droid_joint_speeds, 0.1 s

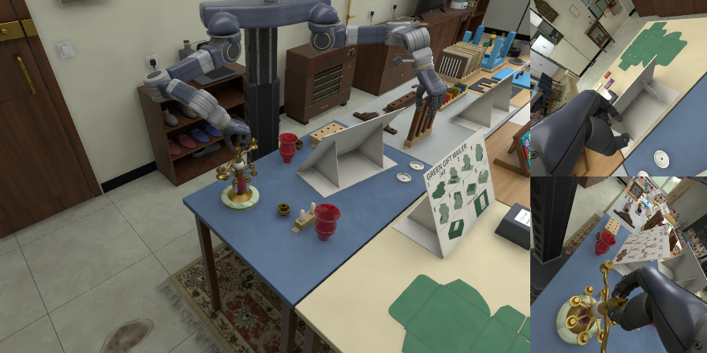R joints 63 78 -81 83 113 -95 -84, 422 -273 240, 0 0 -100, -28 96 0, 17, tips 16 30 124, 23 62 125, 6 63 126, -10 43 56, -22 42 51. L joints 62 95 -78 83 72 -71 31, 580 358 351, 0 5 -100, -99 -15 -1, 12, tips 15 -28 124, 15 -66 125, 6 -43 74, -10 -40 66, -21 -39 60. Torso joints 646. Base. Camera 1410 -500 917, -74 25 -63, 32 95 0

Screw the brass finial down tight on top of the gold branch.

[-0.04, -0.01, 0.00, -0.04, -0.01, 0.01, 0.00, 0.97, 0.000, 0.000, 0.000, 0.000, 0.000, 0.000, 0.000, 0.000, 0.000, 0.000, 0.000, 0.000, 0.000, 0.000, 0.000, 0.00, 0.00, 0.00, 0.00, 0.00, 0.00, 0.00, 0.87, 0.000, 0.000, 0.000, 0.000, 0.000, 0.000, 0.000, 0.000, 0.000, 0.000, 0.000, 0.000, 0.000, 0.000, 0.000, 0.000, 0.000, 0.000, 0.00]
